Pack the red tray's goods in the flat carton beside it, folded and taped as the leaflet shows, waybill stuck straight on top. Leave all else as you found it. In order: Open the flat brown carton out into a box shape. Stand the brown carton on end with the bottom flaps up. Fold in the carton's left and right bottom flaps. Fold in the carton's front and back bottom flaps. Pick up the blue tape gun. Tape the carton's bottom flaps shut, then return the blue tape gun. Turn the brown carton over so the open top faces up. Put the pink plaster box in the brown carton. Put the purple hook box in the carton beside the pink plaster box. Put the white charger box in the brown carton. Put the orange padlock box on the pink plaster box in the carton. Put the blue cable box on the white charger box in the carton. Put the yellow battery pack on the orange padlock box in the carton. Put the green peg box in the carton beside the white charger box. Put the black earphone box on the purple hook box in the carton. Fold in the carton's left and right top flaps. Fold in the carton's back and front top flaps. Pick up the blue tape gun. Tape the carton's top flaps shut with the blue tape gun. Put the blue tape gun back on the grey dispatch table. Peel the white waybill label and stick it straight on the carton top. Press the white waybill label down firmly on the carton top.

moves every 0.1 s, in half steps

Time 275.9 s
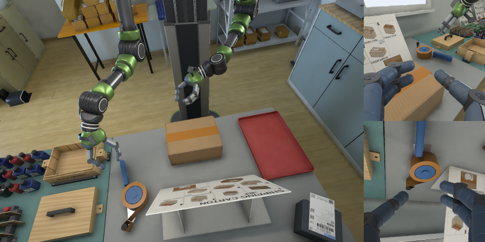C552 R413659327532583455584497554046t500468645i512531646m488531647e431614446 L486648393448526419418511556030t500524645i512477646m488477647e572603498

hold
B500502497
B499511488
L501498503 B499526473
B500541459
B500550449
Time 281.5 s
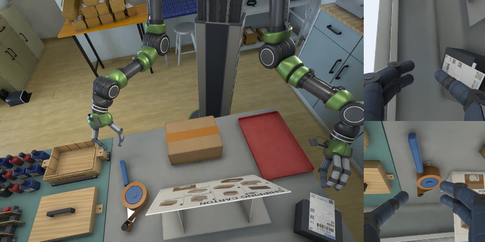C552 R411659346520583448595497531046t500468645i512531646m488531647e459614456 L604660298458535416508593535030t500524645i512477646m488477647e585614415

L563616545493498489500
L556608545495498490500
L544588537496500492500
L533564528498500493500
L519536517
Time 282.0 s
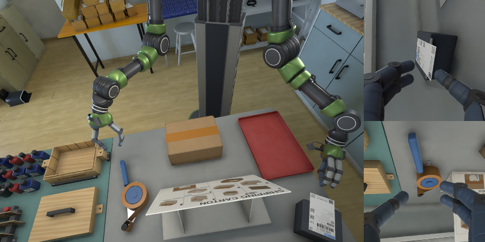C552 R411659346520583448595497531046t500468645i512531646m488531647e459614456 L615681305460534415513594531030t500524645i512477646m488477647e589613414

hold
hold
hold
hold
L494502492
L489508482
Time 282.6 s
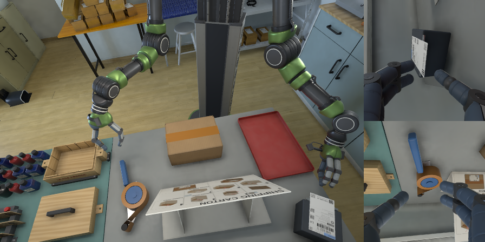C552 R411659346520583448595497531046t500468645i512531646m488531647e459614456 L616683306461535415514594531030t500524645i512477646m488477647e590613413

L481512464
L476516454t500496500i500503500m500504500
L475516449t500495500i500504500m500505500
L478512454t500495500
L483506464t500499500i500501500m500501500
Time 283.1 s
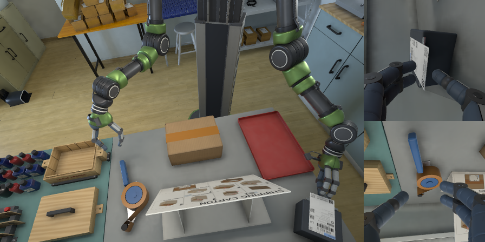C552 R411659346520583448595497531046t500468645i512531646m488531647e459614456 L612687297461534415514594531022t500520645i512480646m488481647e592610405

L486502478t500494498i500504499m500505499
L493500489t500499500i500502500m500502500
Lt500495498i500503499m500504499
Lt500490497i500507498m500507498
Lt500498500i500501500m500502500
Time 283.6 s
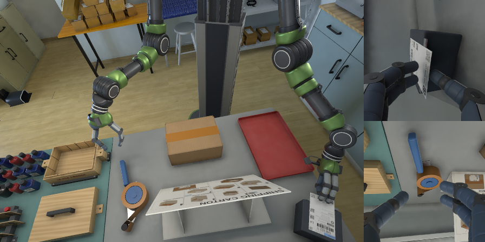C552 R411659346520583448595497531046t500468645i512531646m488531647e459614456 L610688294461534415514594531012t500514644i512484645m488485646e593608402

Lt500491496i500508497m500508497
Lt500501503i500501502m500502502
Lt500500502m500502501
Lt500502503i500500502m500501502
Lt500497501i500503501m500504501
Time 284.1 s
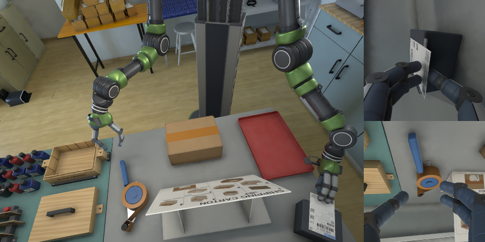C552 R411659346520583448595497531046t500468645i512531646m488531647e459614456 L610688294461535415514594531006t500511645i512487646m488490646e593608402

Li500505500
Lt500495500i500505500m500505500
Lt500496500i500505500m500501499
L501494504t500497499i500502499m500504498
L503492510t500485492i500511495m500514494
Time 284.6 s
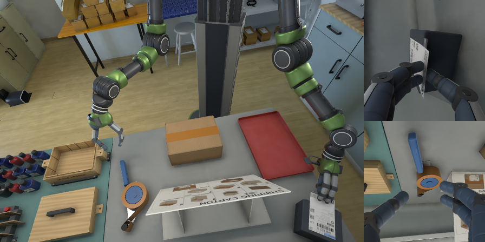C552 R411659346520583448595497531046t500468645i512531646m488531647e459614456 L610687294461534415514594531000t500508646i512492647m488491647e593608402

L506486519t500474483i500521488m500523488
L511482529t500469477i500525485m500527484
L514478539t500471480
L516472539t500474482i500526485m500528483
L516466539t500477485m500529483
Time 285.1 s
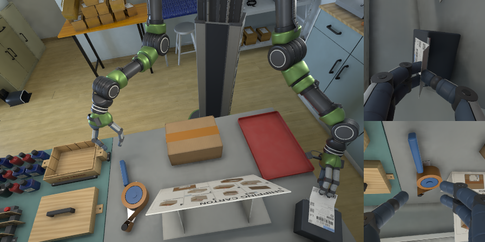C552 R411659346520583448595497531046t500468645i512531646m488531647e459614457 L612684299461535415514594531000t500502641i512492646m488492647e591611408

L515454537t500478486i500527484
L515438535
L513424534
L512412532498500499500
L512406532
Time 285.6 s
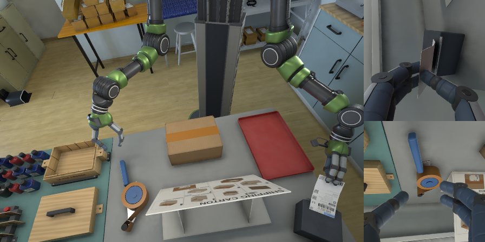C552 R411659346520583448595497531046t500468645i512531646m488531647e459614456 L616671306461535415515594532000t500502641i512492646m488493647e587614417

L511406529
L510414525t500479487i500528483m500529482
L507432522
L505450517
L502470511
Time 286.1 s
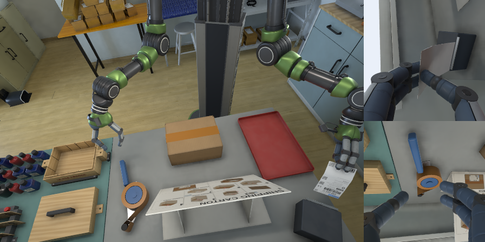C552 R411659346520583448595497531046t500468645i512531646m488531647e459614456 L617655311462535414515594531000t500502641i512492646m488493647e584615422

hold
Lt500479488m500530482
hold
hold
R503498503501504496500t500508500i500492500m500495500 L492484504499502502500
